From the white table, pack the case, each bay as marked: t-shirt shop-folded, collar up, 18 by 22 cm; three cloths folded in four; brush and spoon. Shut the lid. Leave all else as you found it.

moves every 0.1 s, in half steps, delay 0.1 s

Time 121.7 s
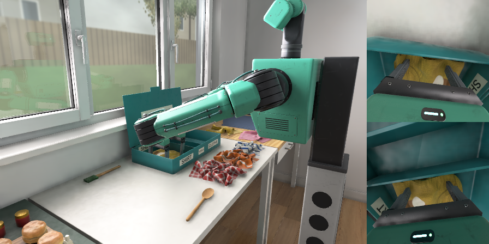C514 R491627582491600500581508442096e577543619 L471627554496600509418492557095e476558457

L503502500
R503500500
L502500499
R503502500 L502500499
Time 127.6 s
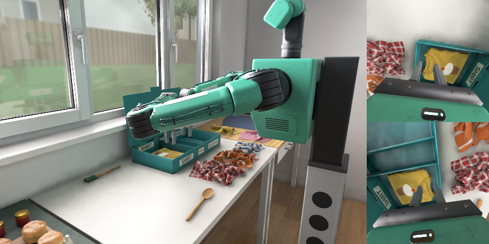C514 R509598571497600496582500443030e585529628 L488598540502600505418499558030e472548446

R491512504 L493512507
R486520508 L489520513e500502514
R484526509 L486528515
R483536510499500498500 L484536516499500498500
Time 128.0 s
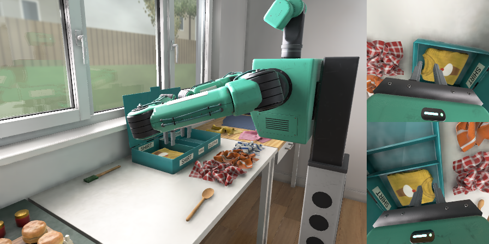C514 R507602572498600495582499443030e583531627 L486602542503600504418500558030e472549448

R480544510499502498500e485520486 L483544517
R480552510 L487552517499500498500
R484556509499500498500 L489556513499500498500
R491558504 L493556510499500498500
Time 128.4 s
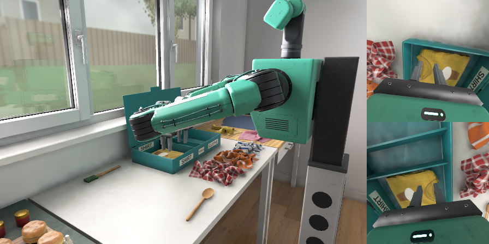C514 R502613574499600495581498442030e580537624 L482613546505600503418503558030e474554452

R492554503499500498500 L496554508
R497548500 L498548504
R502538499 L502538499500500500500
R503528500 L504528499
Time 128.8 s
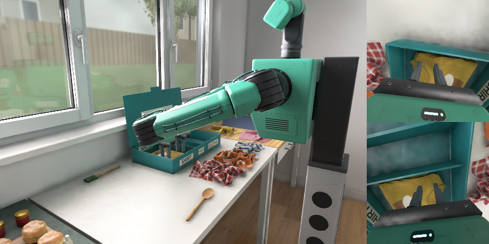C514 R500624575501600493582496442030e579544621 L481624547506600502419504558030e476559454

R503520500 L504520499
R503510500 L502510499
R502502499
R502498499
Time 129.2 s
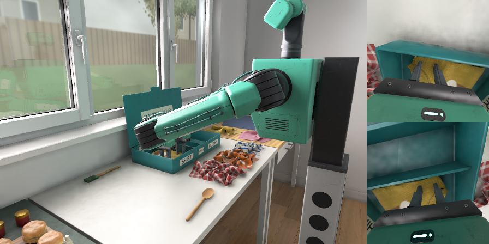C514 R500628575500600494582496442030e579545621 L481628547506600502419504558030e476560454

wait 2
R503500500
L502500499
R502502499 L502502499
L503502500
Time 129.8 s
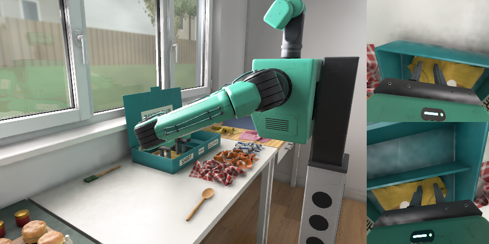C514 R500628575500600494582496442030e579546621 L481628547506600502419504558030e476560454

R502502499 L503502500
hold
R502502499 L502502499
hold
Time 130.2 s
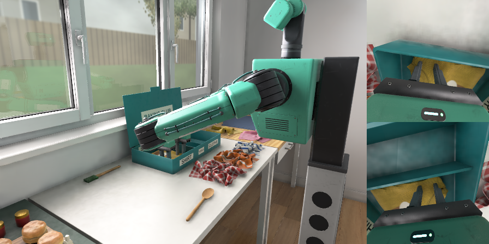C514 R500629575500600494582496442030e579546621 L481629547506600502419504558030e477561454

R504502499 L503502498
R506502498 L506502498
R507500495 L506500498
R507500495 L507500495
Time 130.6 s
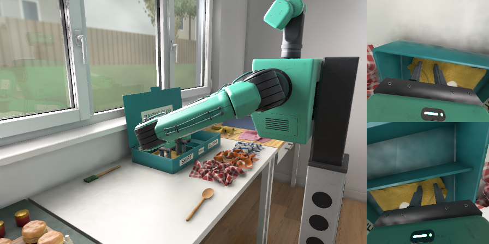C514 R501630574500600494582496442030e579546621 L481630547506600502419504558030e477561454

R509500496 L508500494
R511500495 L511500492
R511500492 L513500493
R511500492 L513500493
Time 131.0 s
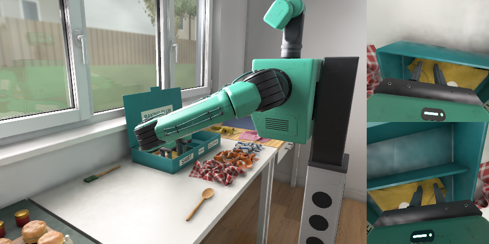C514 R502630573500600494582496442030e580546621 L483630546506600502418504558030e477561453

R511500492 L511500492
R511500492 L511500492
R510500493 L511500495
R508500494 L509500496
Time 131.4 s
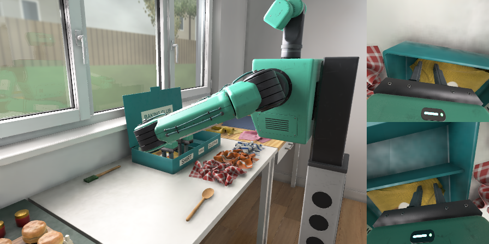C514 R504630572500600494582496442030e581547622 L485630545506600502419504558030e477562452

R507500495 L507500495500500500497
R508500497 L505500497500500500509
hold
hold
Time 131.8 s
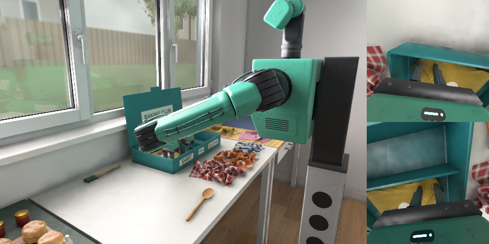C514 R505630571500600494582496442030e581547622 L486630544506600502419503558030e477562451

R502500499
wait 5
R502490499 L502492499
R502480499 L502482499
R500472500501500502500 L502472499
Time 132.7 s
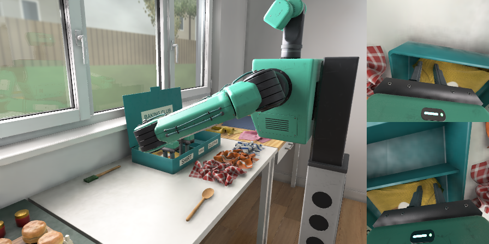C514 R505628571500600494582496442030e581546622 L486628544506600502419503558029e476561451

R501464502 L500466500501500502500
R501456502501500502500 L499456498
R503448500501500502500 L500446497501498502500
R506438498502500503500 L505438497502498503500
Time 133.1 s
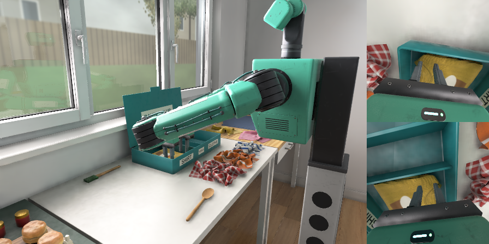C514 R505619571499600495582498442030e582541624 L485619544505600503418502557029e475557450

R509432496e507462513 L507434493
R515436494e505464511 L511434487
R520444493e508468511 L516444484
R527454490500500500500 L519454482
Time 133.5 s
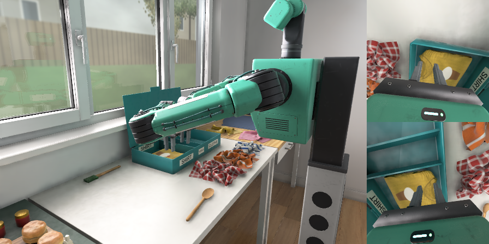C514 R508606570498600496582499442030e584534627 L487606542504600504418501557029e473552447

R531462488 L523462476
R530472486 L524472475
R528480487 L522480479
R525486490 L517486483
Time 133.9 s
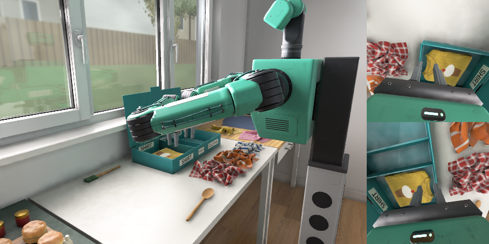C514 R514600568497600496582500442030e586530629 L492600537504600504418501557029e472550444

R520490493 L514490485
R512494496 L509494491
hold
L503498500501500502500
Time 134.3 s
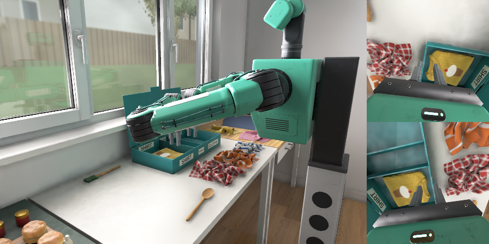C514 R516598567497600496582500442030e587530630 L494599535504600504418501557029e472550442

hold
hold
R509502496500504500500 L510500493498496501500
R517504493502508499500 L518504487498490501500
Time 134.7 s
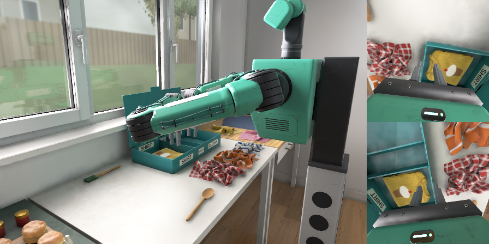C514 R517599567498600496581499441030e588530630 L494599535503600504417500556029e472550442

R522506489502512499500 L523508484498486501500e501500494
R525508487502514499500 L523508481496482501500
R528512487504518499500 L526510479496478501500
R531516485503520498497 L531516478497476502497
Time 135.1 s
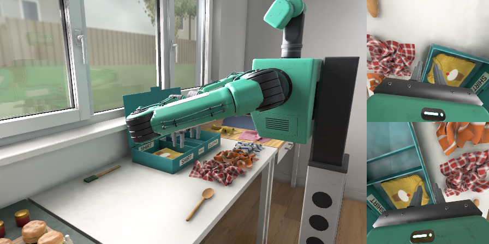C514 R522601564498600498574500433030e588531630 L499601531502600502410501545029e473551440

R534520483503522498500 L531520475497472502500
R536524482503526498500 L531522475496470501500
R536526479502528499500 L533524477497468500500
R536528479500528500500 L530526481498466501500
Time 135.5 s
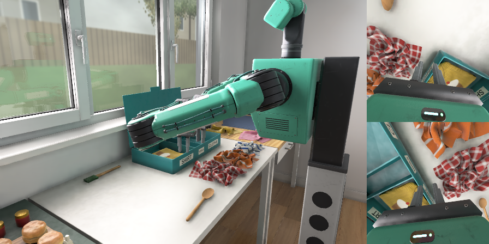C514 R529606560499600500560500420027e589535630 L505606526500600500403500523026e474555438

R533532481500526500500 L528528485500466500500
R529534482500526500497e500520497 L525530487500468500497
R523536484500524500500 L523532488500470500500
R516534488500520500500 L522532489500474500500
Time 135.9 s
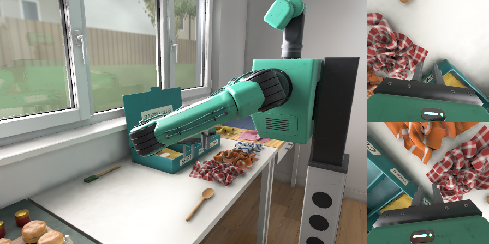C514 R535614557499600500543500410024e589540630 L511613523500600500400500499023e476561437

R513534491499514498500 L520534490500480500500
R510534493500510500500 L519534492500484500500
R507530495500506500500 L515532494500488500500
R504526495500504500500 L514530495500492500500
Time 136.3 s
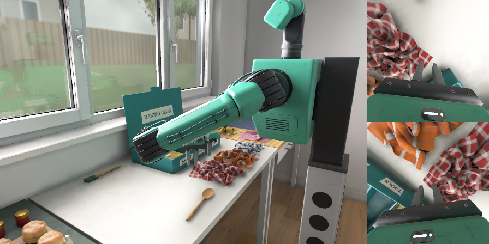C514 R537621555500600500535500406024e590545629 L514621521500600500401500486023e479566435

R502514496 L508518497500494500500
hold
hold
hold
R503506500 L503504500
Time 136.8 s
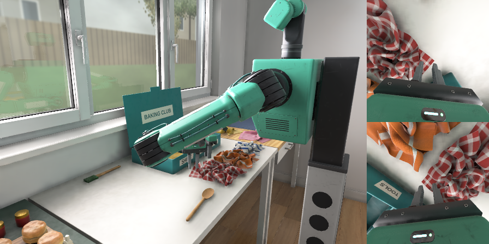C514 R537623555500600500534500406024e589546628 L515623521500600500401500483023e479567435

R503514500 L503512500
R502520499 L503520500e501502502
R502524499 L503526500
R502528499500502500500 L503528500
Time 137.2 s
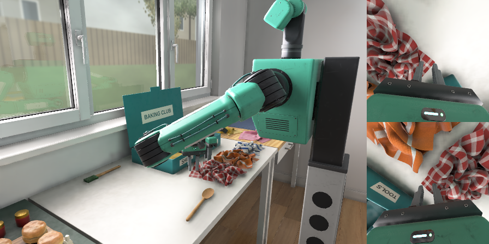C514 R537628555500600500534500406024e590549628 L515628521500600500401500483023e480568435

R502528499 L503528500
R500522497 L503522500
R502514499 L502516499
R502508499 L502508499
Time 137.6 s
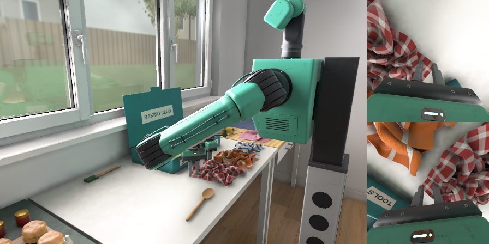C514 R536633554500600500533500406024e590552627 L515633521500600500401500483023e481570435

hold
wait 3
R503500500 L502500499
R503504500 L502504499
R502506499 L502504499
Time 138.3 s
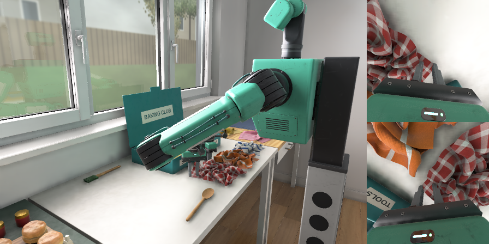C514 R537634554500600500533500406024e590552626 L515634521500600500401500483023e481571435

R502506499 L503504500
hold
R502504499 L502506499
hold
